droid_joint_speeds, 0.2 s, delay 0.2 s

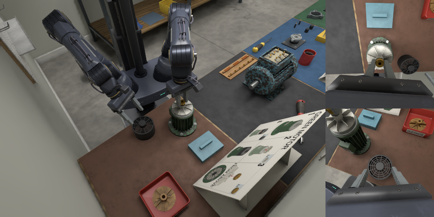R joints -7 -1 1 113 -5 44 150, 436 -173 115, 42 31 -85, 59 -81 0, 70. L joints -39 41 -14 55 -9 95 -147, 510 17 174, 0 0 -100, 9 -100 0, 24. Torso joints 335. Base. Camera 976 -234 795, -59 21 -78, 43 90 -9

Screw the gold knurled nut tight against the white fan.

[0.00, 0.00, 0.00, 0.00, 0.00, 0.00, 0.00, 0.36, 0.01, 0.02, 0.01, -0.04, -0.01, 0.02, -0.07, 0.87, 0.000, 0.000, 0.000, 0.00]
